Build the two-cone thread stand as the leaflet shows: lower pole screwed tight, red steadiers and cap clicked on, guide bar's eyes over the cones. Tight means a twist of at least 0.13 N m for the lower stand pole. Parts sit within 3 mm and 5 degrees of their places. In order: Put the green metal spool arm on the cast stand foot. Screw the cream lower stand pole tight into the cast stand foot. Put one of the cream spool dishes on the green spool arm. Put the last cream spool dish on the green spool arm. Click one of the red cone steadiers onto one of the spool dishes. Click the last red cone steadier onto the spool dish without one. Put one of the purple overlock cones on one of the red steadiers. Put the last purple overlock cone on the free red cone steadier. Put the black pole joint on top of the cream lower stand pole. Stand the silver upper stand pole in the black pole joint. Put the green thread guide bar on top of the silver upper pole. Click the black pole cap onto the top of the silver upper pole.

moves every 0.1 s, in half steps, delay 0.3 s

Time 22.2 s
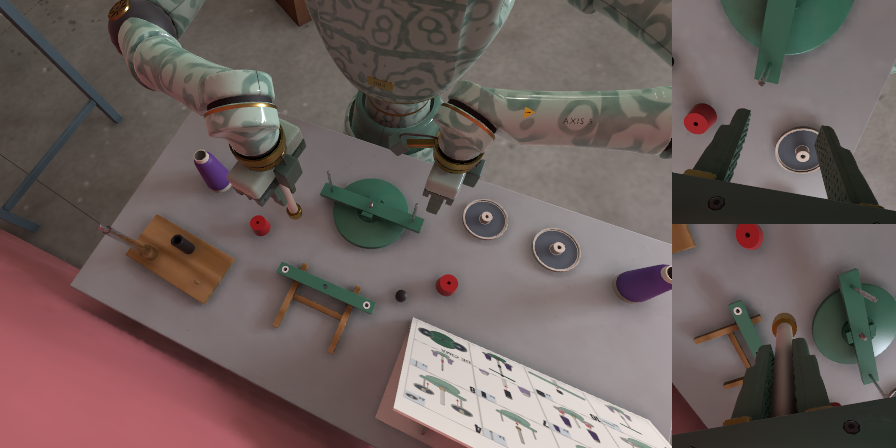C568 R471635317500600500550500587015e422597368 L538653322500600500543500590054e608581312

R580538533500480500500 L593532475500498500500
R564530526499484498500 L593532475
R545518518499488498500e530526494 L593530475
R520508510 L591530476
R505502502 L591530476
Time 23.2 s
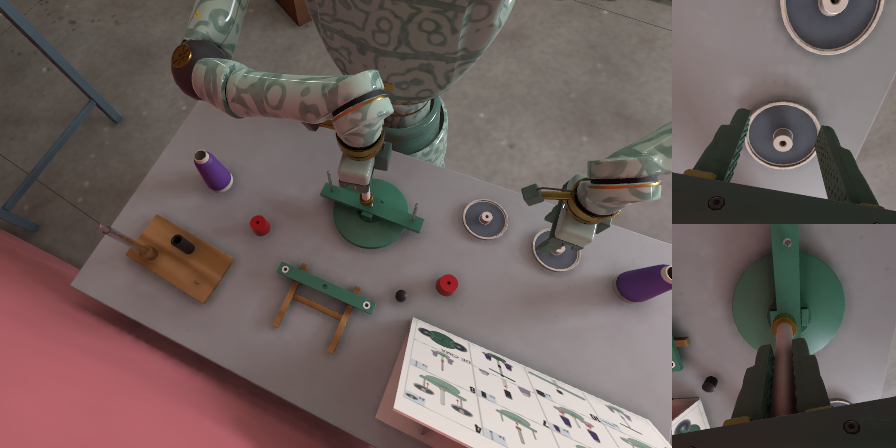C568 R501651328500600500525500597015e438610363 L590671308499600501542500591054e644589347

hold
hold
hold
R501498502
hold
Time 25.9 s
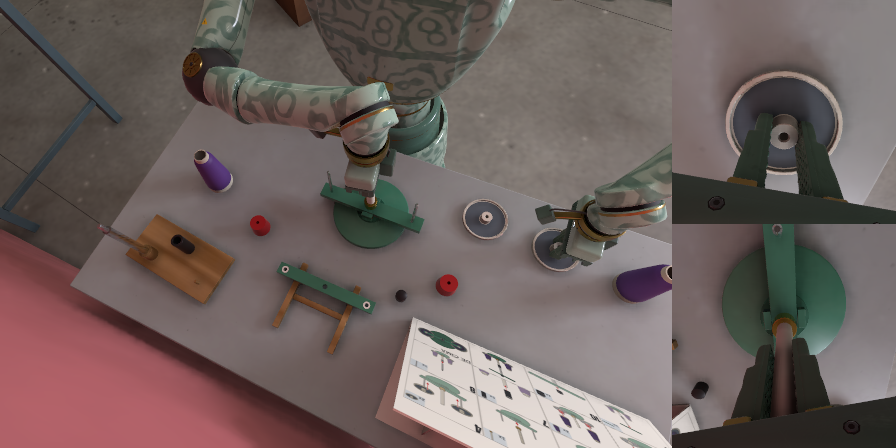C568 R503657329501600500525500597015e441615364 L598685306500600500542500591021e644590346

hold
hold
R500504500
R500508500
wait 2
R497502499
hold
R500498500500500500500
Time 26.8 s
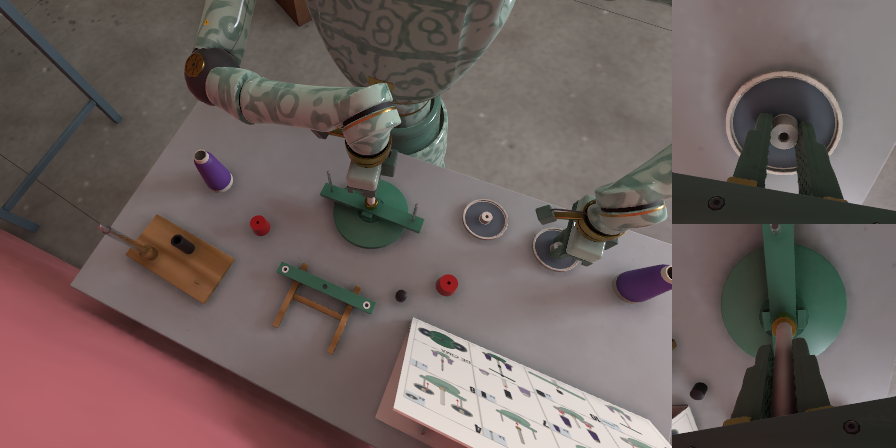C568 R504657329500600499525501597015e441615364 L599685307500600501542500591021e644590346

hold
hold
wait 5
R500498500500508500500
R498500501502548499500
R498502501504588499500
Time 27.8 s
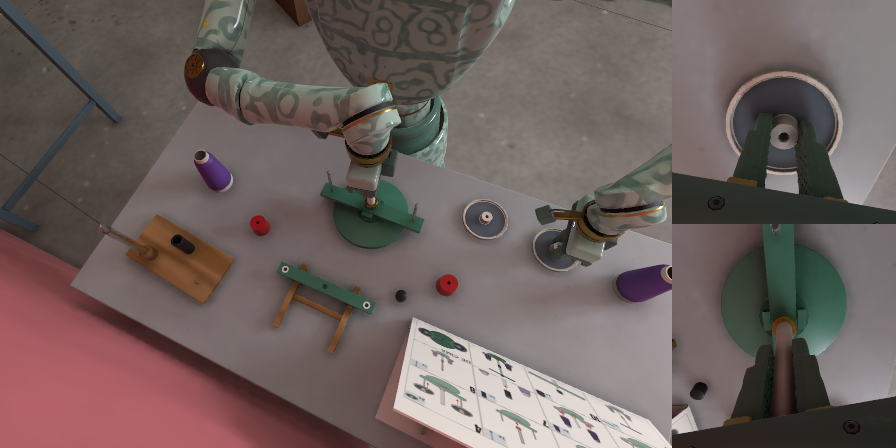C568 R504657329500600499525501597015e441615364 L598685306500600501542500591021e644590346

R497502499506608498500
R497502499506612498500
R497502499508612497500e494476494
R497502497508612497500
R495504498508612497500
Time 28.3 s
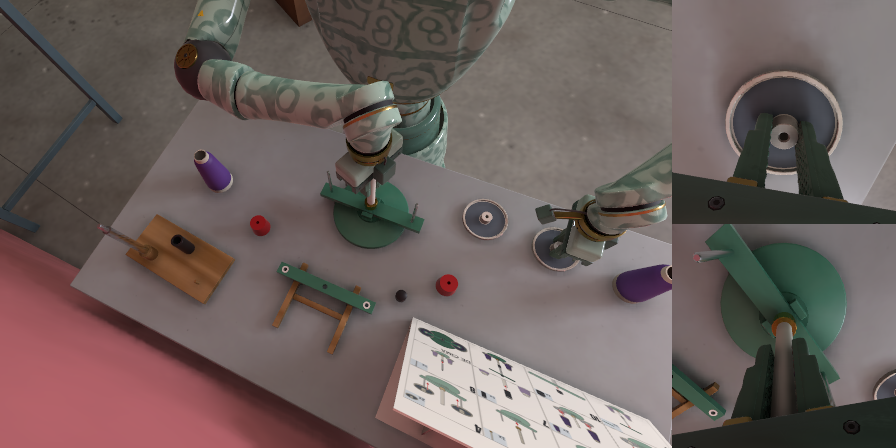C568 R504657329499600498579502561015e440610363 L598685307500600500542500591021e644590346

R496504499507612495500
R496504499507612495500
R496504499507612495500
R496504499506612494500e492482501
R494504500504612494500
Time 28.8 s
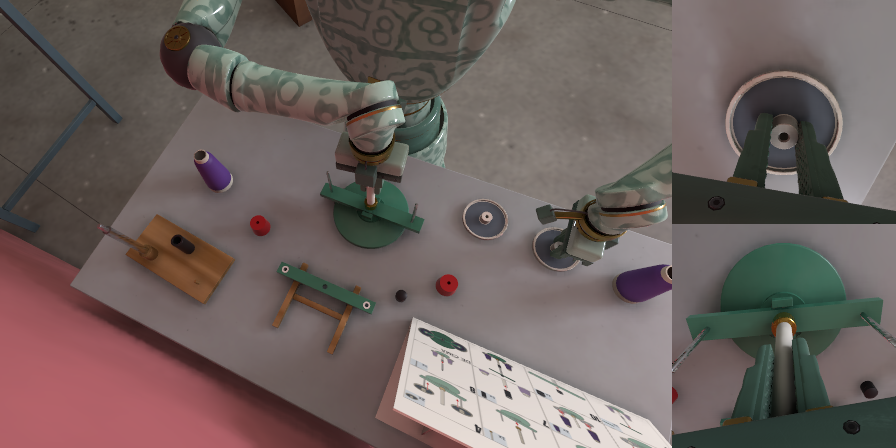C568 R504657329498600498592501461015e439601360 L599685307500600501542500591021e644590346

R494506500504614494500
R494506500504612494500
R492506503504612494500
R492506503503612497500
R493506505503612497500
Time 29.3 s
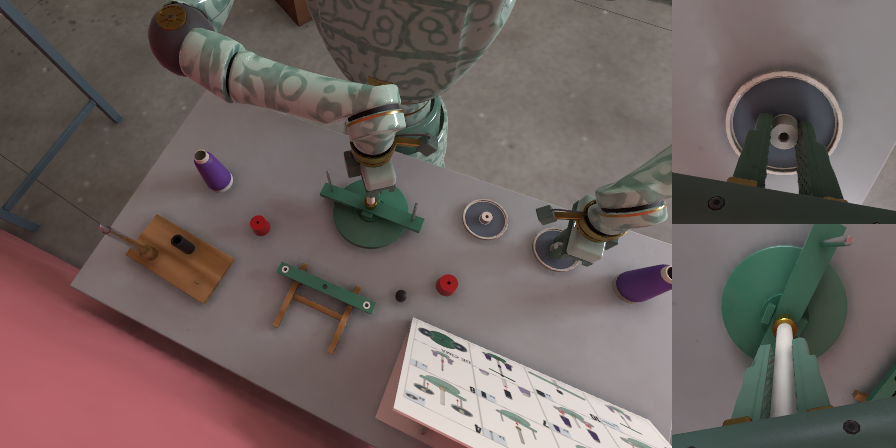C568 R504657329498600499511500401015e440593359 L599685306500600501542500591021e644590346

R492506507503612497500
R492506507503612497500
R494506506503610497500
R494506506505612496500
R494506506505612496500
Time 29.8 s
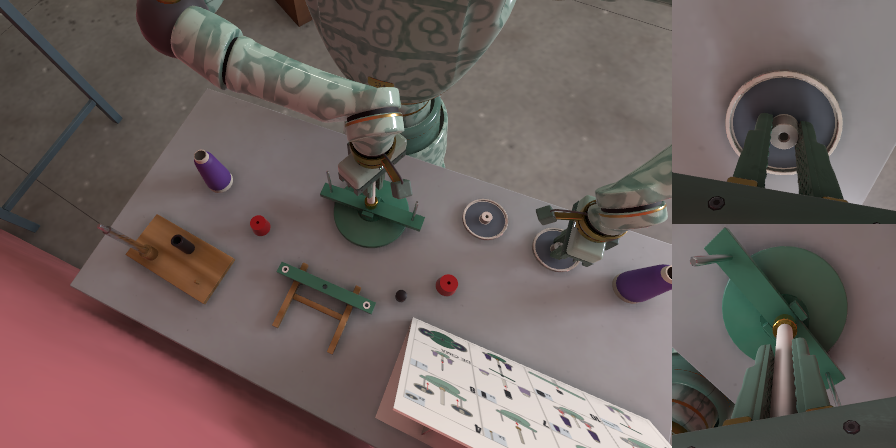C568 R504657328499600499419498442015e441583358 L599685306500600501542500591021e644590346

R494506508503610497500
R496506508505610496500
R498506507505612496500
R498506507505604496500
R500506506502564495500
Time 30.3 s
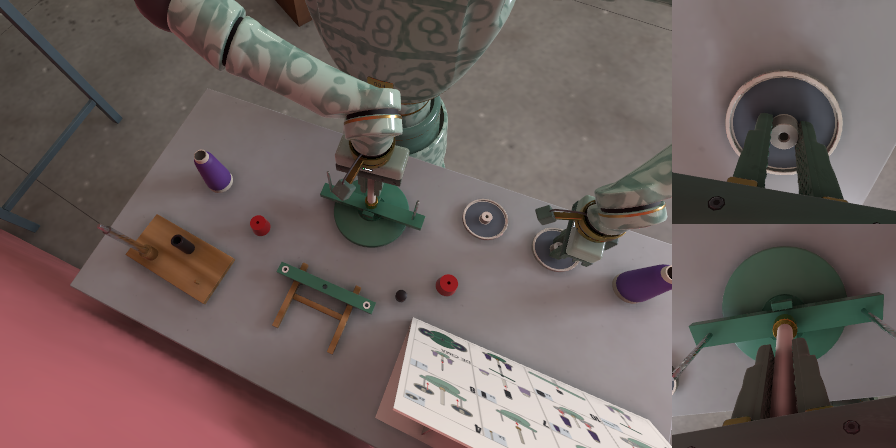C568 R503657328498600499409499542015e445573358 L598685306500600501542500591021e644590346

R500506506502522495500
hold
hold
R501502504501482496515
R501498502501458496500
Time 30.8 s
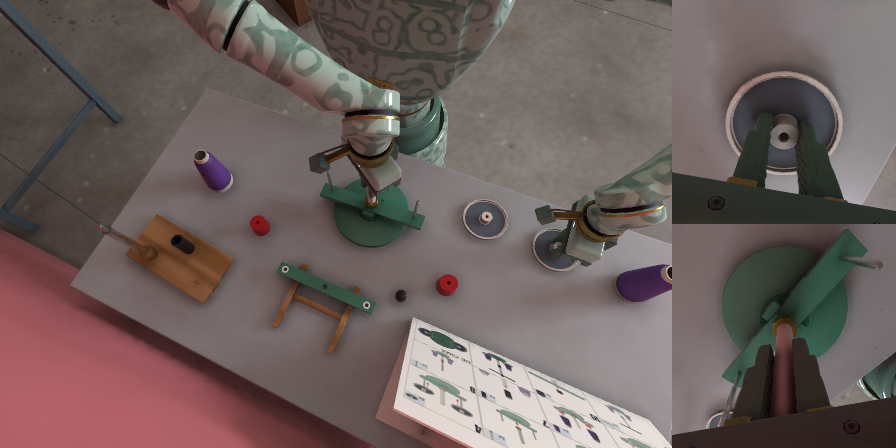C568 R503657329498600499449500586015e449566359 L598685306500600501542500591021e643590346

R501496502501428496500
R500498500499404496500
R500500500497394497500
R500498500497392499500
R501498502497392499500
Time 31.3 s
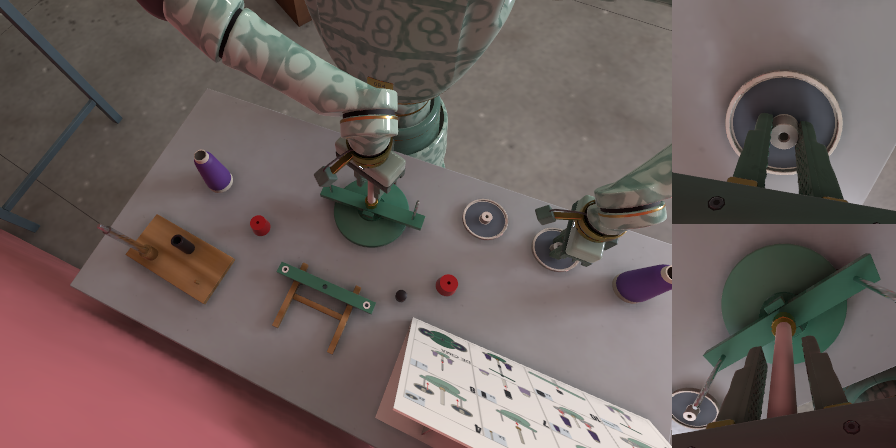C568 R503657329500600500425500566030e446569359 L598685306500600501542500591021e644590346

R500500500496392499500
R500500500496392499500
R500500500497392499500
R498500501498394501500
R498500501496392501500
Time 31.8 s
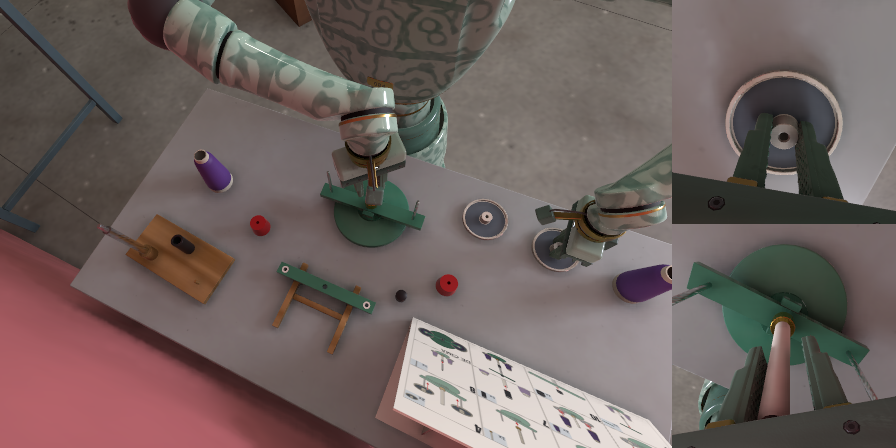C568 R503657329501600500408500460030e441580358 L598685306500600501542500591021e644590346

R500498500496392499500
R501498502496394499500
R501500502497392499500e497540503
R500500500497392499500
R499500498496394499500
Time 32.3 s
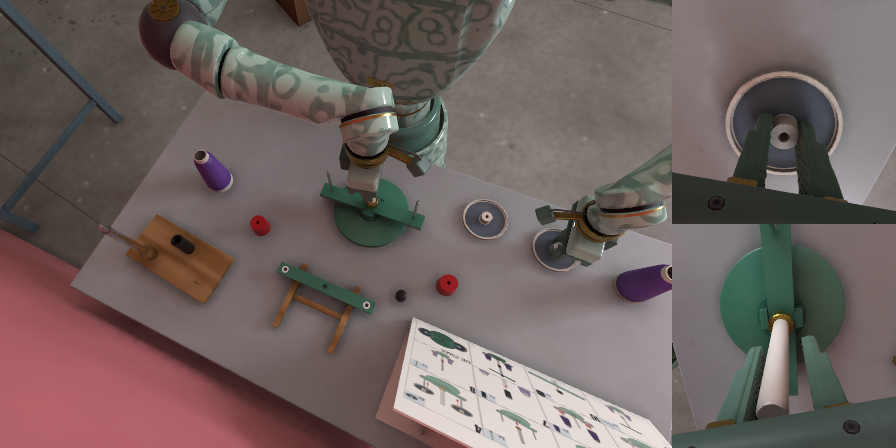C568 R503657329500600500487500401030e438589359 L598685306500600501542500591021e644590346

R498500501496392499500
R499500503496392499500
R500500500496392499500
R500500500496392501500
R500498500496392501500e506534506
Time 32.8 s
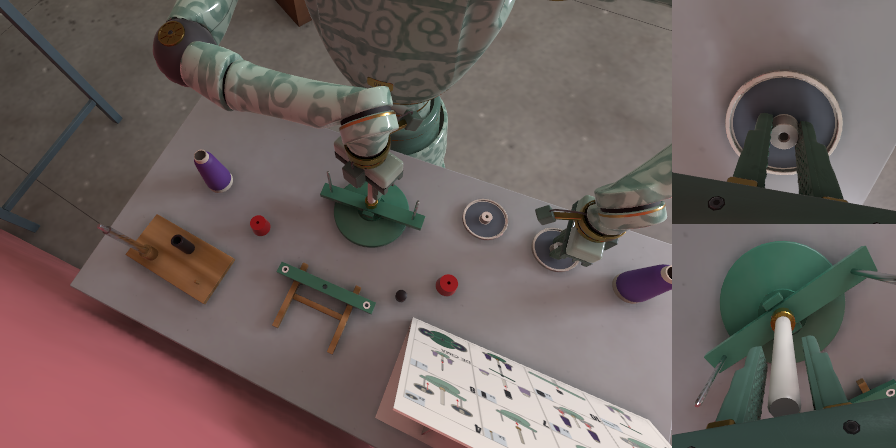C568 R503657329501600500579500439030e438599360 L598685306500600501542500591021e644590346

R500498500497392499500
R498500501497394499500
R498500501496394499500
R498500501496392499500
R498500501497392499500
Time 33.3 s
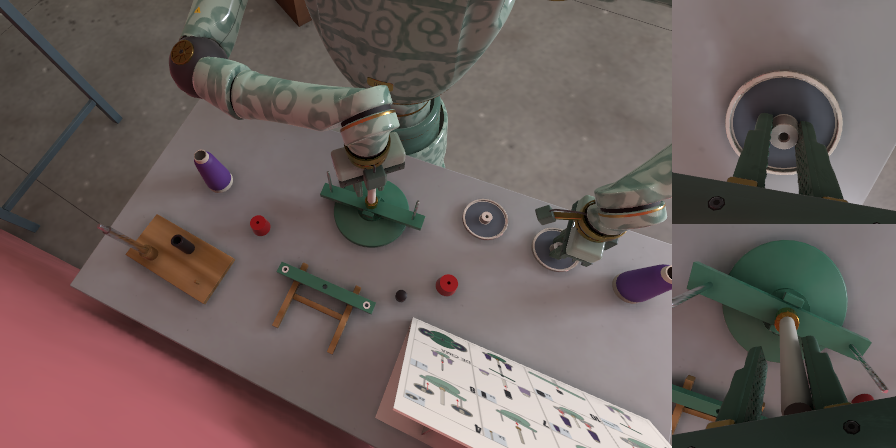C568 R503657329500600501593499537030e439608362 L598685306500600501542500591021e644590346

R498500501497400499500e510532511
R500500500497438499500
R501500502498478501500
hold
hold
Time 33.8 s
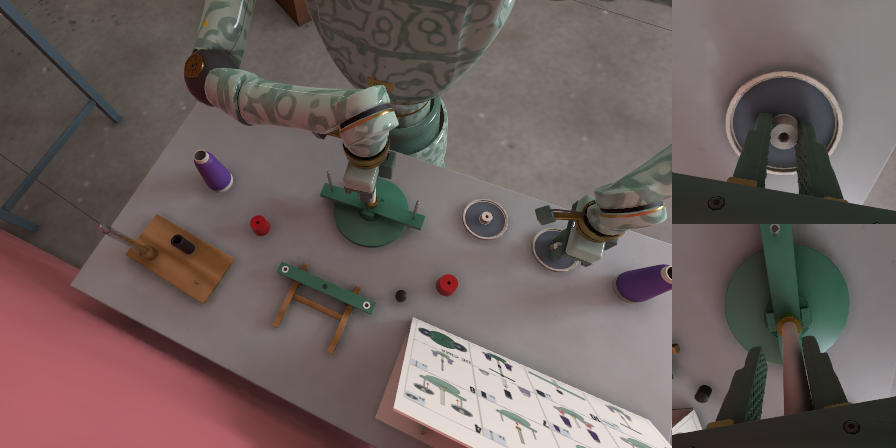C568 R503657329501600501523499597030e441615364 L598685306500600501542500591021e644590346

R501498502500520500479
R501500502502544499500
R499500496503572501500
R497500492504598501500
R495500493504608501500e493472492
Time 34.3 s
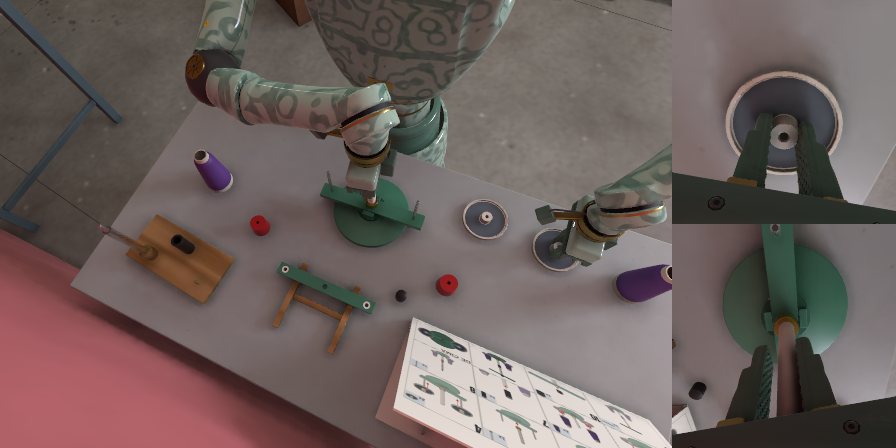C568 R504657330500600500529500596015e441616364 L598685307500600501542500591021e644590346

R495502493504610501494e493474492
R495502493504610501500e493472492
R495502493506612498500
R494502494506610498500
R492504494506612498500
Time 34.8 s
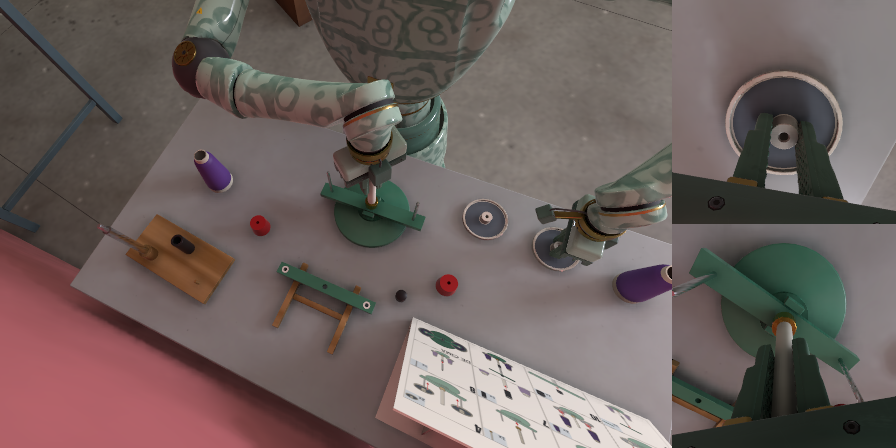C568 R504657330500600499594501535015e439609362 L598685307500600500542500591021e644590346

R492504496506612498500
R490504497506610498500
R490504495506610498500
R490504495504610499500e496478499
R490506497504612499500
